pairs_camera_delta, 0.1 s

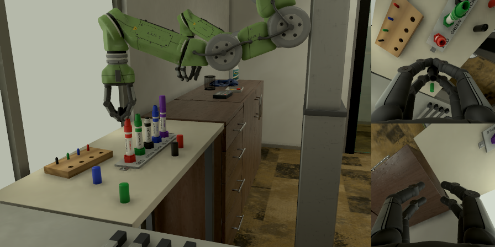R 15 -210 1558, 3 97 26, -76 19 -63, 31, tips 19 -24 147, 18 24 146, -18 23 147, -18 -23 146. L -190 -25 998, 2 97 24, 98 -6 17, 0, tips 19 5 146, 18 -5 146, -18 -6 147, -18 5 147. Base. Camera 398, -2 -97 -25

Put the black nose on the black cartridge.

R: position x=+0 y=+0 z=+0 grip=-1 thumb thumb_x=+0 thumb_y=+1 thumb_z=-1 index index_x=+0 index_y=+0 index_z=+0 middle middle_x=+0 middle_y=+0 middle_z=+0 ring ring_x=+0 ring_y=+0 ring_z=+0 | L: position x=+28 y=-23 z=+55 rotation rx=+0.2 ry=-9.6 rz=-2.8 thumb thumb_x=+0 thumb_y=-11 thumb_z=-5 index index_x=+0 index_y=+16 index_z=-8 middle middle_x=+0 middle_y=+17 middle_z=-8 ring ring_x=+0 ring_y=-17 ring_z=-9 | base forward=+0 left=+0 turn_left=+0.0
